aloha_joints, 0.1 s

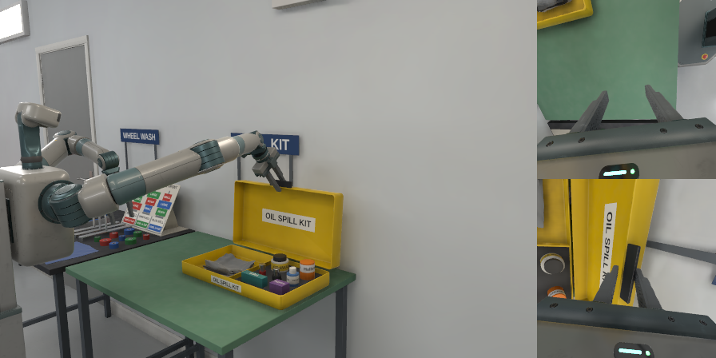R joints 112 32 -111 57 -87 56 -63, 921 -340 366, 64 0 -77, 77 1 64, 35. L joints 115 41 -104 137 94 -79 4, 458 165 232, 17 0 -98, -98 -1 -17, 79. Torso joints 737. Base. Camera -503 -1559 697, 73 66 -16, 67 -74 -1
[2.004, 0.714, -1.823, 2.385, 1.643, -1.380, 0.077, 0.61, 1.952, 0.555, -1.940, 1.001, -1.521, 0.979, -1.093, 0.27, 0.737, 0.000, 0.000, 0.000]

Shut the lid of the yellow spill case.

[2.004, 0.714, -1.823, 2.385, 1.643, -1.380, 0.076, 0.61, 2.000, 0.625, -1.963, 1.167, -1.569, 0.986, -0.991, 0.25, 0.737, 0.000, 0.000, 0.000]
